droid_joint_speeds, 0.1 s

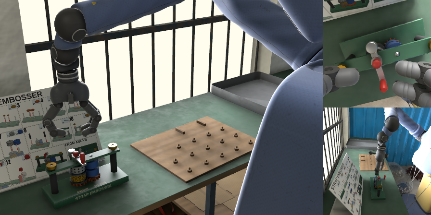R joints 120 -4 -109 87 -70 32 -64, 713 242 1018, 0 0 -100, -42 -91 0, 45, tips 0 -35 158, 15 33 160, -15 33 160. Torso joints 591. Camera -291 751 1581, 70 -60 -40, -65 -76 0

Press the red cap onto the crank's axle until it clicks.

[0.20, -0.02, -0.02, -0.09, -0.02, 0.24, -0.08, 0.70, 0.000, 0.000, 0.000, 0.000, 0.000, 0.000, 0.000, 0.000, 0.000, 0.002]
